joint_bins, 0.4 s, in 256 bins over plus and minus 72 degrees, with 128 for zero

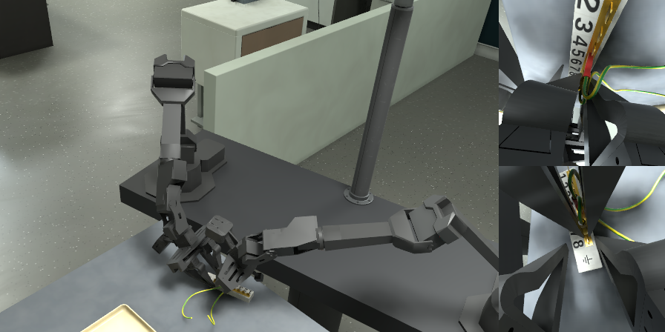R joints 35 15 119 55 40 81, 337 -146 864, -6 60 -80, 100 6 -3, 33. L joints 60 48 54 21 49 -36, 345 -126 882, 2 -57 -82, 100 7 -3, 4. Camera 1026 316 1746, -72 -41 -56, -53 85 6

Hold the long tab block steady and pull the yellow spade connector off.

129 128 128 128 127 129 128 128 128 128 128 127 128 0
